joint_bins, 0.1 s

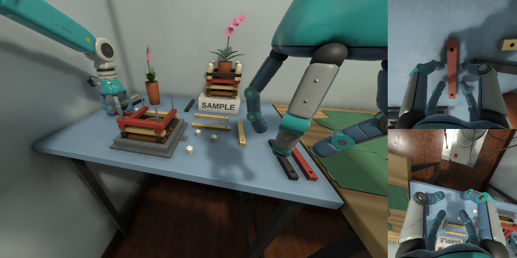R joints 110 38 -94 125 101 -66 44, 301 -59 164, 1 0 -100, 50 86 1, 44, tips 0 -28 123, 28 0 123, 0 29 123, -28 0 123. L joints 84 51 -115 52 -57 59 52, 578 424 17, 1 0 -100, 72 69 1, 44, tips 0 28 123, 29 0 123, 0 -29 124, -28 0 123. Torso joints 433. Base. Head 12 33. Camera 164 19 246, 82 18 -54, 22 -98 0

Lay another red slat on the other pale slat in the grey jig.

128 128 128 128 128 128 128 88 128 128 128 128 128 128 128 128 128 128 128 128 127 127 128 127 128 128 128 65 128 122 128 121 128 128 128 135 128 135 128 128 128 128 128 128 128 128
